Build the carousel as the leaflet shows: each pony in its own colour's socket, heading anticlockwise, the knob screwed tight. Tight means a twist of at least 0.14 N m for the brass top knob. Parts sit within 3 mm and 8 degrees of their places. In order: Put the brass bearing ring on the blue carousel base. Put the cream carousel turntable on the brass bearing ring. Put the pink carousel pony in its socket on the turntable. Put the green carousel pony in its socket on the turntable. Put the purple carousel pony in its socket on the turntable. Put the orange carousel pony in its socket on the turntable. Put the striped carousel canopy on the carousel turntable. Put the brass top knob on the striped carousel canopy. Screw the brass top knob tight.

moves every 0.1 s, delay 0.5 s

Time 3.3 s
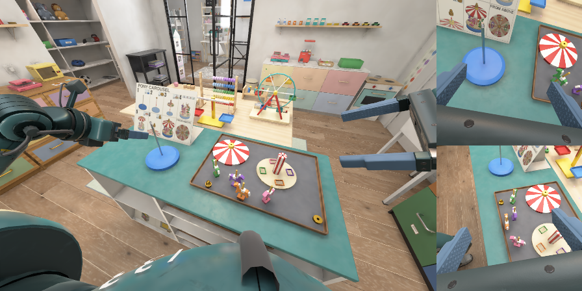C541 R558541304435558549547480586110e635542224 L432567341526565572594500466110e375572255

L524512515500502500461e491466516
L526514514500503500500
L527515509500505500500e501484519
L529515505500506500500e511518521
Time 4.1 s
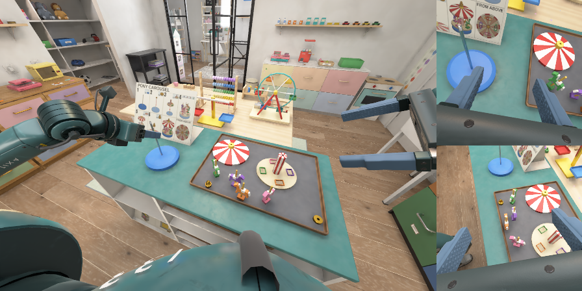C541 R558541304435558549547480586110e635542224 L444574348529565570593500462064e372558262

L551522485499513501500
L550520481499514500500
L550519479499514500500
L551517480500515500500
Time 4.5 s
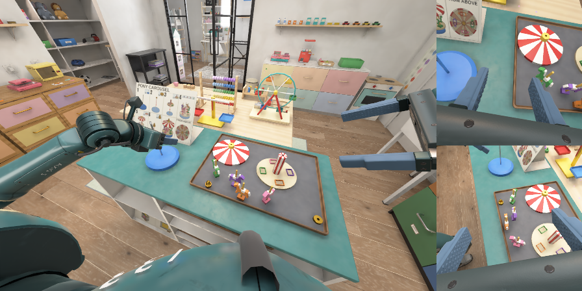C541 R558541304435558549547480586110e635542224 L457581348536565567588500453056e378568272

L552517482500515500500
L552516485499515501500
L553515486499515501500
L553513486500515500500
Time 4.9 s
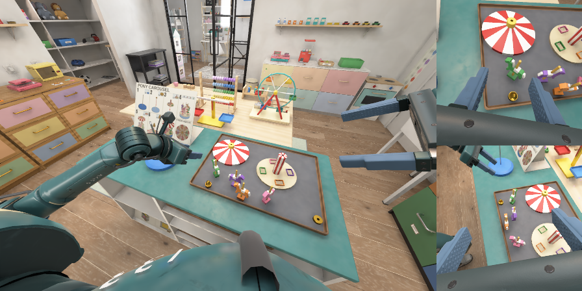C541 R558541304435558549547480586110e635542224 L481591341549566557576500435056e390582280

L553510484500515500500
L552506481499515501500
L552503479499515501500
L551500477500514500500
